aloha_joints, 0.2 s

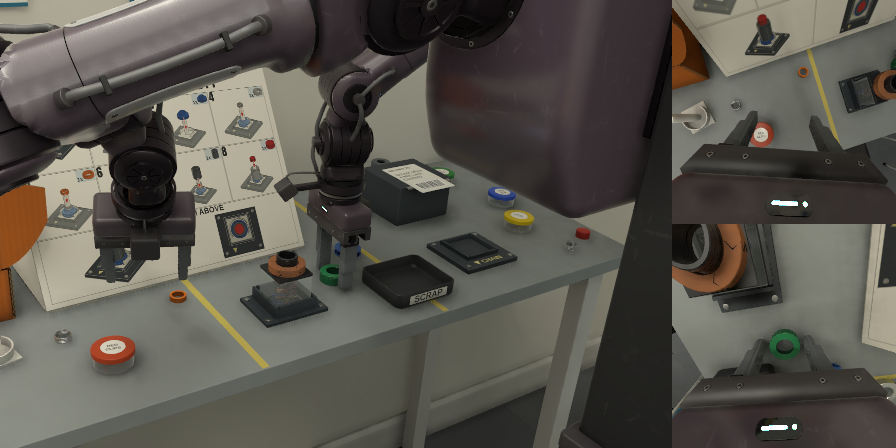R joints 83 9 -127 77 -52 1 -103, 466 -49 17, 0 0 -100, 100 -10 0, 57. L joints 19 72 -44 118 -48 -28 -92, 438 262 111, 39 -17 -91, -40 -92 0, 75. Torso joints 804. Base. Camera -384 603 594, 72 -55 -42, -58 -81 7
[0.329, 1.260, -0.767, 2.062, -0.838, -0.496, -1.610, 0.68, 1.454, 0.150, -2.209, 1.345, -0.907, 0.021, -1.801, 0.51, 0.804, 0.000, 0.000, 0.000]

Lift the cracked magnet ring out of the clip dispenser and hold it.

[0.329, 1.260, -0.767, 2.063, -0.838, -0.496, -1.610, 0.68, 1.454, 0.151, -2.209, 1.346, -0.907, 0.021, -1.801, 0.51, 0.804, 0.000, 0.000, 0.000]
